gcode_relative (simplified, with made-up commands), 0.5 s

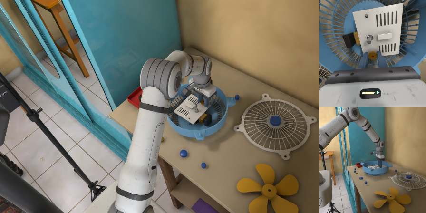R 633 208 59, 1 0 -100, 5 100 0, 26. Camera 20 -334 1095, 36 51 -78, 68 -72 -16

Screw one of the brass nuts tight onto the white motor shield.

G91 G1 X0.2 Y0.1 Z0.7 A0.0 B0.0 C-11.7 S0.0
